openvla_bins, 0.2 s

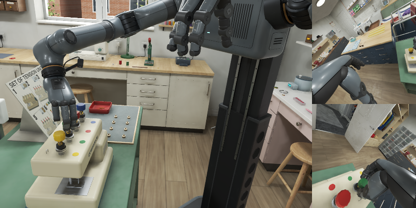R -264 55 707, -7 92 39, 51 37 -78, 28, tips 17 24 124, 25 68 125, 6 69 125, -13 40 66. L 80 -101 385, -6 92 40, 78 -20 59, 96, tips 17 13 122, 29 -106 123, 6 -107 125, -18 -107 121. Camera 597, 6 -92 -40

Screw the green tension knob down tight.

129 128 128 129 107 119 53 128 128 128 128 127 128 128 125 128 128 128 128 128 128 128 128 128 128 255 128 128 128 128 128 128 128 128 128 128 128 128
